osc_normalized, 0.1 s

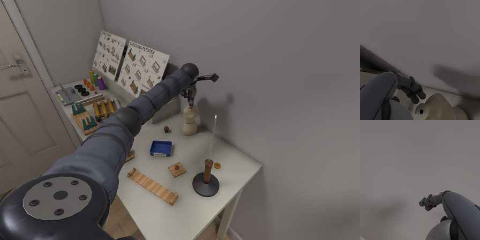R 561 -170 1130, 0 0 -100, 100 0 0, 96, tips 15 -12 123, 24 105 124, 6 106 125, -10 40 66, -21 39 59. L 674 549 984, 0 0 -100, -73 -69 0, 40, tips 15 -20 124, 24 -74 125, 6 -75 125, -10 -40 66, -22 -39 60. Base. Head 45 37. Camera 112 62 1438, 56 57 -60, 71 -71 0

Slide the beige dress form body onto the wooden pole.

[0.000, 0.000, 0.000, 0.000, 0.000, 0.000, -1.00, 0.000, 0.000, 0.000, 0.000, 0.000, 0.000, 0.000, 0.000, 0.000, 0.000, 0.000, 0.000, 0.000, 0.000, 0.000, 0.000, 0.000, 0.000, 0.000, 0.000, 0.000, 0.37, 0.000, -0.006, 0.000, 0.000, 0.000, 0.000, 0.000, 0.000, 0.000, 0.000, 0.000, 0.000, 0.000, 0.000, 0.000, 0.000, 0.000, 0.000, 0.000, 0.000]
